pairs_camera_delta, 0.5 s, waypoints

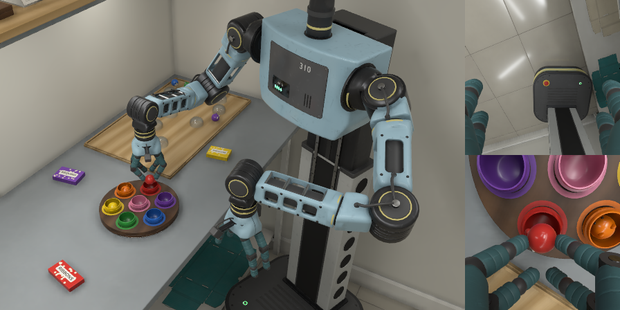R -253 52 1575, -2 80 60, -98 11 -18, 23, tips 18 -20 131, 19 19 131, -19 11 129, -19 -11 129. L 22 229 1234, -2 80 59, -64 -47 61, 112, tips 19 66 131, 19 -66 131, -19 -66 131, -19 66 131. Base. Camera 1051, 2 -80 -59

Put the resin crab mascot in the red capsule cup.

R: position x=+1 y=+6 z=-1 rotation rx=+5.4 ry=-0.6 rz=+0.9 grip=-15 thumb thumb_x=+0 thumb_y=+5 thumb_z=-1 index index_x=+0 index_y=-9 index_z=-3 middle middle_x=+0 middle_y=+0 middle_z=+0 | L: position x=+0 y=+0 z=+0 rotation rx=+0.0 ry=+0.0 rz=+0.1 | base forward=+0 left=+0 turn_left=+0.0
